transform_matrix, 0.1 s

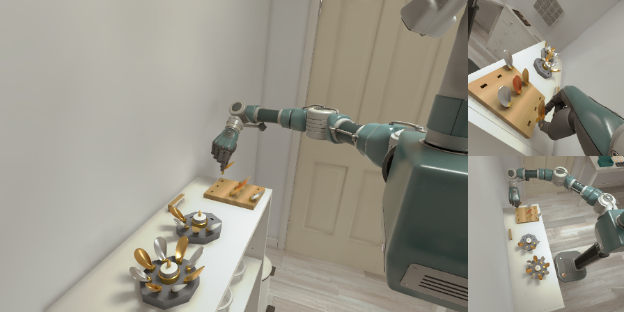R 600 -362 77, 13 15 -98, -12 98 14, 1, tips 14 35 124, 16 58 125, 6 44 69, -9 40 61, -21 40 55. Camera 192 500 490, 37 -86 -36, -91 -41 6
matrix: -0.984 -0.120 0.133 0.600 -0.099 0.983 0.152 -0.362 -0.149 0.137 -0.979 0.077; gripper: 0.001; thumb: 0.014 0.035 0.124; index: 0.016 0.058 0.125; middle: 0.006 0.044 0.069; ring: -0.009 0.040 0.061; little: -0.021 0.040 0.055

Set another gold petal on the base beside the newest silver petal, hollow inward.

matrix: -0.982 -0.144 0.120 0.592 -0.124 0.980 0.156 -0.341 -0.140 0.138 -0.981 0.116; gripper: 0.000; thumb: 0.017 0.051 0.118; index: 0.018 0.042 0.119; middle: 0.006 0.044 0.067; ring: -0.009 0.040 0.058; little: -0.021 0.040 0.053
